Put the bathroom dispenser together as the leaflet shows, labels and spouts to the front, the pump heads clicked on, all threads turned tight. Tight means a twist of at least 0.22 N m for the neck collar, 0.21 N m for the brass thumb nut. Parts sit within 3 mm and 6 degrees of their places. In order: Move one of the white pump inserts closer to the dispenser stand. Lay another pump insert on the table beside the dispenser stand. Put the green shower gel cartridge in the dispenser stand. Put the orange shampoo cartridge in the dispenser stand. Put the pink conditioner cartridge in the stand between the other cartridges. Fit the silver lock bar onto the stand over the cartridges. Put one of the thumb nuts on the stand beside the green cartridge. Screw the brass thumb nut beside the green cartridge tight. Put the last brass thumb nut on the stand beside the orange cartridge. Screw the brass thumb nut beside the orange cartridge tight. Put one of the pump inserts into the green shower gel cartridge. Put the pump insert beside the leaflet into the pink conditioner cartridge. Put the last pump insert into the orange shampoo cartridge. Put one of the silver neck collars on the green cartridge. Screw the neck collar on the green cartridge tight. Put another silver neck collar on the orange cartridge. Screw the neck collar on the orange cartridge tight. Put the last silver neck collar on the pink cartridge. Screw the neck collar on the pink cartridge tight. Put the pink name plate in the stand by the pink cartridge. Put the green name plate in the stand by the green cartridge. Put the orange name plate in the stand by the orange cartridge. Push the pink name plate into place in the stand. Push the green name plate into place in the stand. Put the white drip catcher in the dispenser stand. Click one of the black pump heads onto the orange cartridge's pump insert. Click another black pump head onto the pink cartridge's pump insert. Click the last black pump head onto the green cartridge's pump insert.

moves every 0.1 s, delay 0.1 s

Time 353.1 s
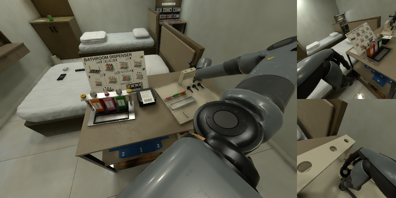C548 R596626414489598513579501562014t514525623i525568624m506544567r487540559e594533313 L343569286534594505485511402012t517474624i525433625m506456575r487460566e378549198 E462548

R464469486499497500500
R459467484500497500500t507524492m500501498r500501499
R457466484500497500500
R457466484500497500500
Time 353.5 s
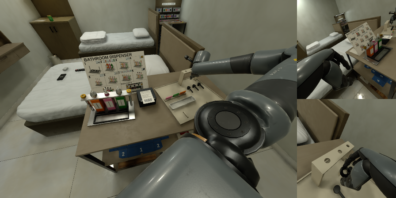C548 R582613407488598513577501564014t514525623i525568624m506544565r487541557e598531305 L343569286534594505485511402012t517474624i525433625m506456575r487460566e379549198 E462548

R457466484499496500500
R456467484499496500500
R454469483499497500500
R453473482499497501500
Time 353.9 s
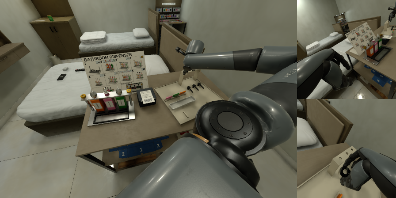C548 R563598400488598513573500568015t516525623i525568624m506545564r487542557e600530301 L343569286534594505485511402012t517474624i525433625m506456575r487460566e379549198 E462548

R450479482500497501500
R448487481500497500500
R446493481499496500500
R446497480499497500500
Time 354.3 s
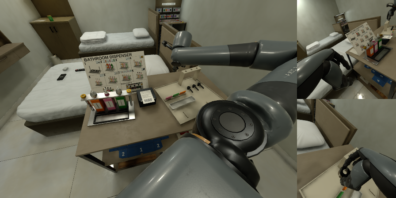C548 R542588392487598512570500571015t516525623i525568624m506545564r487542557e597530306 L343569286534594505485511402012t517474624i525433625m506456575r487460566e379549199 E462548

R446499480500497500500
R446501480500496500500
R447501480499497500500
R447500480499497501500
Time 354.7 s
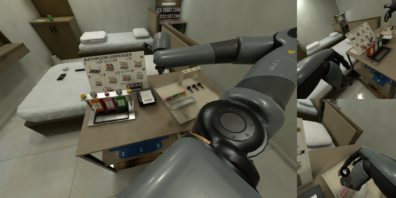C548 R518588383487598512566500575015t516525623i525568624m506545564r487542557e589529317 L343569286534594505485511402012t517474624i525433625m506456575r487460566e379549198 E462548

R446500480500497501500t507524493r500501500e465496528
R446500480500497500500e461494527
R447499480500497500500e457493524
R447500480499496500500e455494521
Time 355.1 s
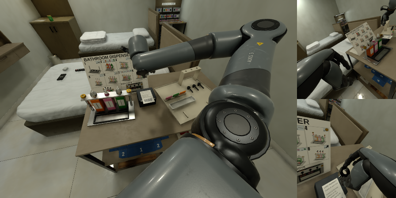C548 R494587374486598511563500578015t517525623i525568624m506545564r486543557e574528330 L343569286534594505485511402012t517474624i525433625m506456575r487460566e379549198 E462548

R447500480499496501500e453496518
R447500480500497501500e451498515
R447499480500497500500e449498511
R447499480500497500500
